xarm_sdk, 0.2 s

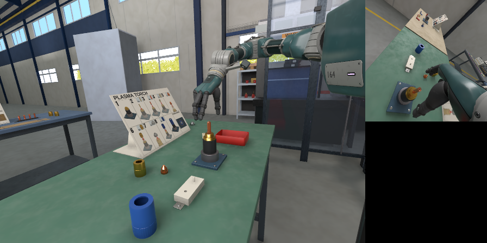R 441 -83 1044, 4 3 -100, 54 84 5, 96, tips 15 -12 123, 23 105 125, 6 106 126, -10 40 66, -21 39 60. Base. Camera 395 530 1176, 22 -94 -24, -97 -21 -6
arm.set_servo_cartesian([441.2, -83.4, 1044.5, 177.4, 0.9, 147.5])
arm.set_gripper_position(850)
arm.move_thumb(14.8, -12.3, 122.9)
arm.move_index(23.3, 104.5, 124.7)
arm.move_middle(6.1, 105.9, 125.7)
arm.move_ring(-9.8, 40.0, 65.9)
arm.move_little(-21.1, 39.2, 59.6)
base.move(0.0, 0.0, 0.0)

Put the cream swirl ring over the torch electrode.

arm.set_servo_cartesian([443.1, -91.7, 1054.0, 177.4, 0.8, 148.0])
arm.set_gripper_position(731)
arm.move_thumb(14.8, 2.6, 124.9)
arm.move_index(23.3, 94.5, 125.7)
arm.move_middle(6.1, 95.9, 125.7)
arm.move_ring(-9.8, 39.9, 65.7)
arm.move_little(-20.9, 39.1, 59.8)
